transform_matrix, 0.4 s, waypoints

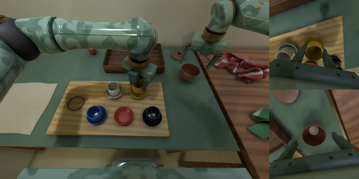R 565 -282 102, -1 0 -100, -34 -94 0, 110. L 452 -16 84, 1 -1 -100, -51 -86 0, 51. Base. Head 0 56. Camera 192 0 437, 56 0 -83, 0 -100 0
right matrix: 0.940 -0.342 -0.007 0.565 -0.342 -0.940 0.004 -0.282 -0.008 -0.001 -1.000 0.102; gripper: 0.110
left matrix: 0.860 -0.510 0.006 0.452 -0.510 -0.860 -0.006 -0.016 0.008 0.002 -1.000 0.084; gripper: 0.051
base: 0.000 0.000 0.000
head: 0.000 0.978

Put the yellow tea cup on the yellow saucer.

right matrix: 0.940 -0.342 -0.007 0.565 -0.342 -0.940 0.003 -0.281 -0.008 -0.001 -1.000 0.102
left matrix: 0.861 -0.509 0.006 0.452 -0.509 -0.861 -0.006 -0.016 0.008 0.002 -1.000 0.074; gripper: 0.047
